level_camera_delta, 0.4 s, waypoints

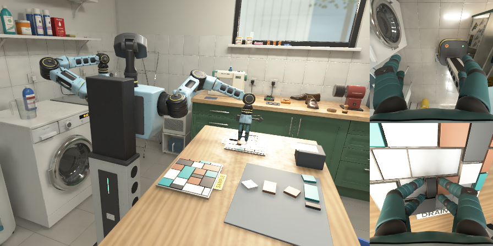R 344 495 1216, -7 98 -19, -34 -21 -92, 27, tips 19 -22 131, 19 21 131, -19 21 130, -19 -21 131. L -506 322 1474, -1 100 0, 94 1 -35, 112, tips 19 66 131, 19 -66 131, -19 -66 131, -19 66 131. Base. Camera 522, 1 32 95, 100 -3 0

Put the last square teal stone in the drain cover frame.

R502483498500500500501t500502500i500498500m500499501r500502500 L500500500500500500500 B500500500
